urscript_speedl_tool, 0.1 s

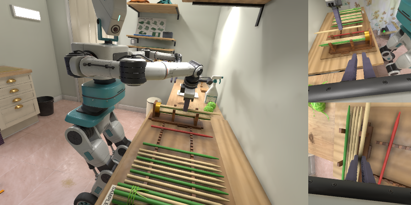R 207 327 756, 8 92 39, -19 40 -90, 11. L 166 250 1081, -18 58 -80, -97 0 22, 16. Base. Camera 467, 3 38 93, 100 -8 0

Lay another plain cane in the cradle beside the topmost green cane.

speedl(in_tool([0.001, -0.175, 0.122, 0.33, 0.01, -0.09]), a=5) # right
rq_move(238) # right
speedl(in_tool([0.000, 0.000, 0.000, 0.00, 0.00, 0.00]), a=5) # left
rq_move(223) # left
set_base([0.000, 0.000, 0.00])
